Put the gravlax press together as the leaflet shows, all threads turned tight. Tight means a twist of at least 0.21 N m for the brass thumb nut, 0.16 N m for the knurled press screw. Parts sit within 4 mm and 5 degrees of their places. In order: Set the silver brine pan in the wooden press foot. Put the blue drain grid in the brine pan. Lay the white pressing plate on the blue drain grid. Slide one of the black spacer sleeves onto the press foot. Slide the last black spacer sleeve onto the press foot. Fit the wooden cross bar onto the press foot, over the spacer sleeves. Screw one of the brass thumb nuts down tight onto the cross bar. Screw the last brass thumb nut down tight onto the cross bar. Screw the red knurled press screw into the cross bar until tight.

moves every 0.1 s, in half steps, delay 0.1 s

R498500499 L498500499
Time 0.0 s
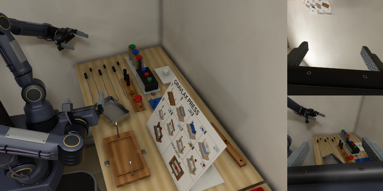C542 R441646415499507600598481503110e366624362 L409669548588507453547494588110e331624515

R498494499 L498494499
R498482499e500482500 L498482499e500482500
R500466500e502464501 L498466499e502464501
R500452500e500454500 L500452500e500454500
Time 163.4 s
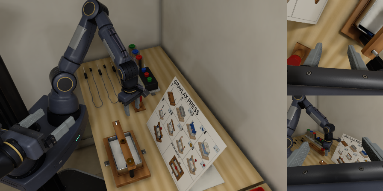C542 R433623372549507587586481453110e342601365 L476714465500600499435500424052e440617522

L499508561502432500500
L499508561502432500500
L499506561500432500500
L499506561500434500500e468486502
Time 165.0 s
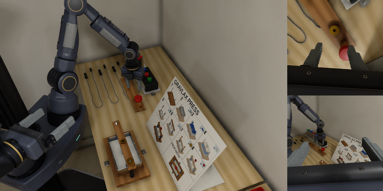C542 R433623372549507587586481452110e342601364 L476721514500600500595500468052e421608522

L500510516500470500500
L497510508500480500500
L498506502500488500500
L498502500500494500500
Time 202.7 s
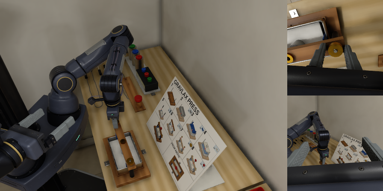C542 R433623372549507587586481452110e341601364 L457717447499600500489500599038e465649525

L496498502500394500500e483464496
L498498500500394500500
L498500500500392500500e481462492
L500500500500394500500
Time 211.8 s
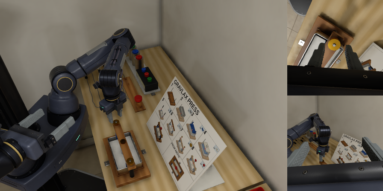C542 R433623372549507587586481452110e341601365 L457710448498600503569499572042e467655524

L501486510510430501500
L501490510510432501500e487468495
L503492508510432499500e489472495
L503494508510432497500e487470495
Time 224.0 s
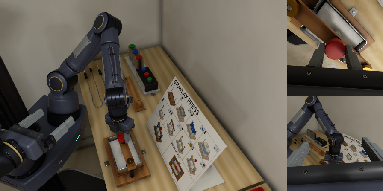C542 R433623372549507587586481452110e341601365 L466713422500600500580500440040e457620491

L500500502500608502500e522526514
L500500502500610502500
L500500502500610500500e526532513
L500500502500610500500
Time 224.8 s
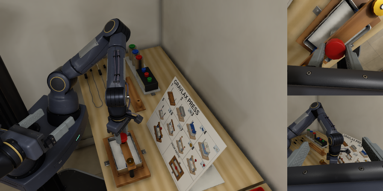C542 R433623372550507587586481452110e342601365 L466713422500600500442500419040e465631496

L500500500500580500500
L500500500500552500500
L500498500500538500500
L500498500498536500500
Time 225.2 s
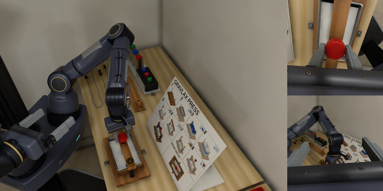C542 R433623372549507587586481452110e341601364 L466713422500600501408500461040e468635498

L500498500498536500500e510518503
L500498500500540500500
L500500500500566500500
L500500498498592500500e515530504
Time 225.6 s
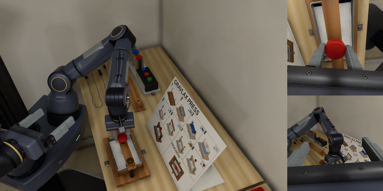C542 R433623372549507587586481452110e341601365 L466713422500600500401500488040e470638498

L500500498498606502500
L500500498500610502500e519538504
L498500500500612502500
L498500500500610502500e516538502
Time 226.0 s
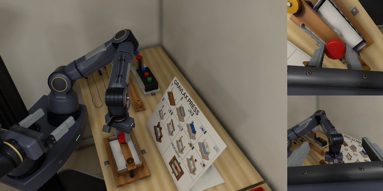C542 R433623372550507587586481452110e341601364 L466713422501600500414500551040e472644499

L498500500500608502500
L498500500500608502500
L498500500500608502500e512532499
L498500500500610502500
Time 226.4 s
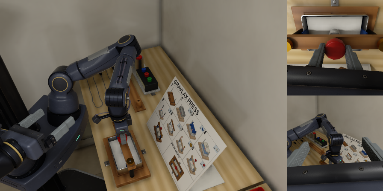C542 R433623372550507587586481452110e341601365 L466713422501600500486500599040e475651499

L498500500500610502500e512534497
L498500502500610500500
L498500502500610500500e508530497
L498500502500608500500
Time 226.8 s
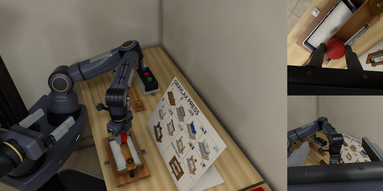C542 R433623372550507587586481452110e341601365 L466713422500600500561500579040e477657499

L498498502500588500500e506522499
L498498502500568500500
L498498502500538500500
hold
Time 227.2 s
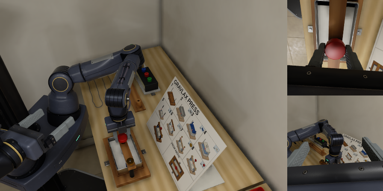C542 R433623372549507587586481452110e341601365 L466713422500600500597500525040e478662499

hold
L498500502500500500510
L498500502500496500500
L498500502500476500500e500500500
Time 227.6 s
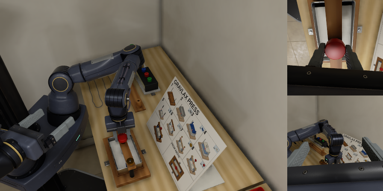C542 R433623372549507587586481452110e341601365 L466713422500600500598500520040e478662499

L498500502500450500500
L498498502500422500500e496484502
L498498500500402500500
L498498500500392500500e494478501
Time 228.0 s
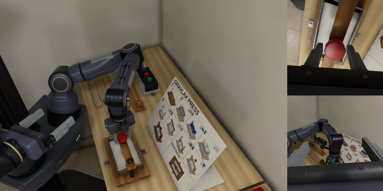C542 R433623372549507587586481452110e341601365 L466713422500600500586500551050e478660499

L498498502500390500500
L498498502500392500500e492474501
L500498500500390498500
L498500500500392500500e490472499
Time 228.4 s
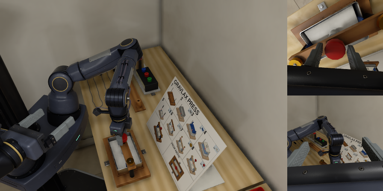C542 R433623372549507587586481452110e341601365 L466713422500600500514500599050e476654499

L498500502500392500500
L498498502500392500500e490474499
L498498502500394500500
L498498500500390500500e487470495
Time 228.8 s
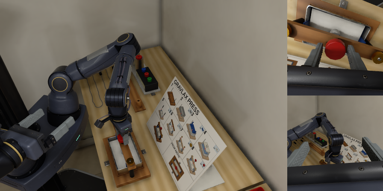C542 R433623372549507587586481452110e341601365 L466713422500600500447500585050e474648499

L498498502500388500500
L498498502500390500500e485470496
L498498500500392500500
L498500500500392500500e487472491
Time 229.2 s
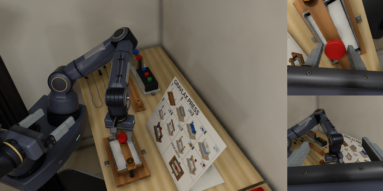C542 R433623372549507587586481452110e341601365 L466713422500600500401500511050e471641499

L500500502500392500500
L498498502500392500500e483472492
L498498502500390500500
L498498500500394500500e483472490
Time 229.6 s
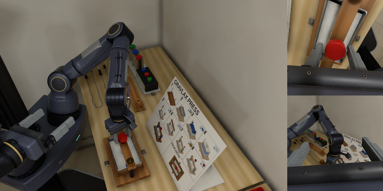C542 R433623372550507587586481452110e341601365 L466713422500600500423500436050e467634497

L498498500500392500500
L498498502500390500500e481472488
L498500502500392500500
L498500502500392500500e481476488
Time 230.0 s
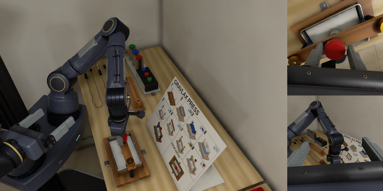C542 R433623372549507587586481452110e341601365 L466713422500600500491500400050e463628495

L498498502500394500500
L498498502500410500500
L500498500500432498500e489486491
L498498500500462500500
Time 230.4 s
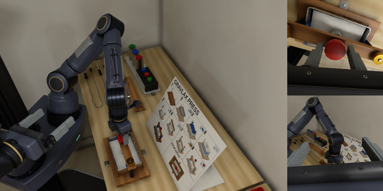C542 R433623372549507587586481452110e341601365 L466713422500600500558500418050e459622493

hold
L498500502500498500500
L500500502500500498483
hold
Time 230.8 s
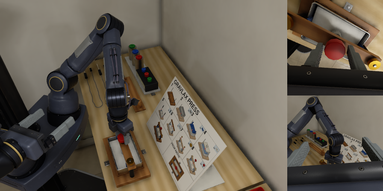C542 R433623372549507587586481452110e341601365 L466713422500600500566500425050e458622492

hold
hold
hold
hold
L498498500500504500492
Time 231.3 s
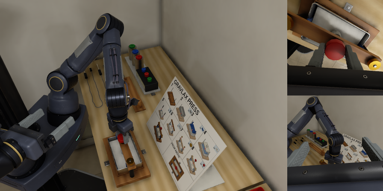C542 R433623372549507587586481452110e341601365 L466713422500600500566500425040e458621492

L498498500500524500500
L498498500500550500500
L498498500500578500500e517520510
L498498500500598500500
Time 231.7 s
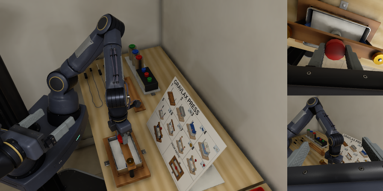C542 R433623372549507587586481452110e341601365 L466713422500600500546500411040e459622493

L498498500500608502500
L498498500500610502500e524532513
L498498500500610502500
L498498500500604500500e523532511
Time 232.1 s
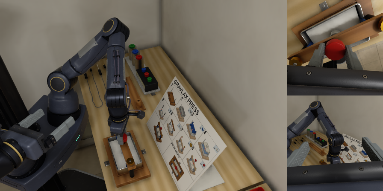C542 R433623372550507587586481452110e341601365 L466713422500600500470500405040e463628495

L498498500498580500500
L498498500498552500500
L498498500500540500500
L498498500500536500500
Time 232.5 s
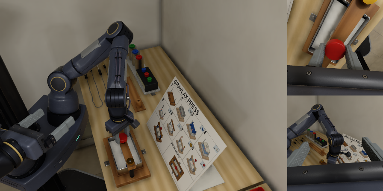C542 R433623372550507587586481452110e341601365 L466713422500600500426500433040e467633497

L498498500498536500500
L498498500498540500500e509518507
L498498500500566500500
L498498500500592502500e517532506
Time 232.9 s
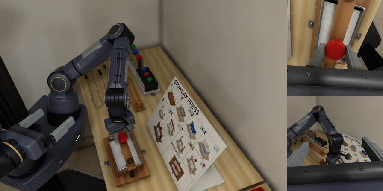C542 R433623372550507587586481452110e341601365 L466713422500600500409501458040e468635497

L498498500498606502500
L500498500498608502500e519536508
L500498500500610502500
L500498500500610502500e517536504
